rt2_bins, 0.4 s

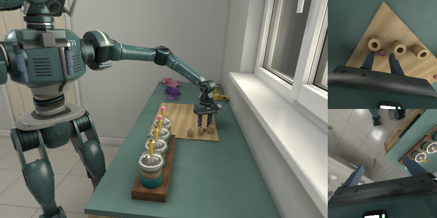R 350 -121 392, 0 0 -100, 0 100 0, 110. L 445 556 39, 0 0 -100, -47 -88 0, 40. Base. Camera 1018 -344 530, -65 67 -36, 72 70 1

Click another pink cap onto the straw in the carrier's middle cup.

0 128 128 128 128 128 128 0 128 128 117 128 128 128 162 128 128 128
